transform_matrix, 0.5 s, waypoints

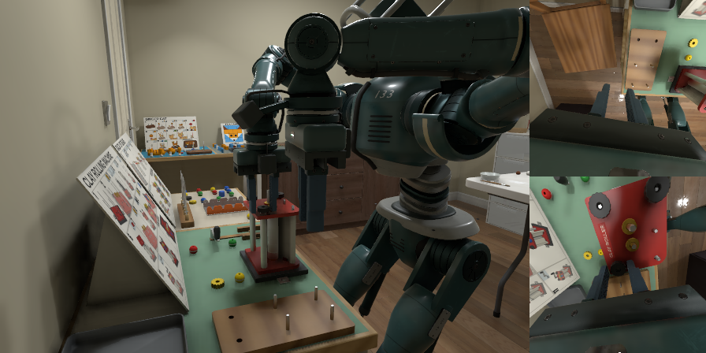R 438 107 161, 0 1 -100, -100 2 0, 33. L 454 371 227, 0 0 -100, -17 -99 0, 29. Base. Camera 633 746 372, -29 -93 -22, -95 30 -1
right matrix: -0.016 -1.000 -0.003 0.438 -1.000 0.016 0.006 0.107 -0.006 0.003 -1.000 0.161; gripper: 0.033
left matrix: 0.986 -0.166 -0.004 0.454 -0.166 -0.986 -0.003 0.371 -0.004 0.004 -1.000 0.227; gripper: 0.029
base: 0.000 0.000 0.000

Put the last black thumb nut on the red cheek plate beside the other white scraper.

right matrix: -0.015 -1.000 -0.003 0.442 -1.000 0.015 0.006 0.091 -0.006 0.003 -1.000 0.195; gripper: 0.038
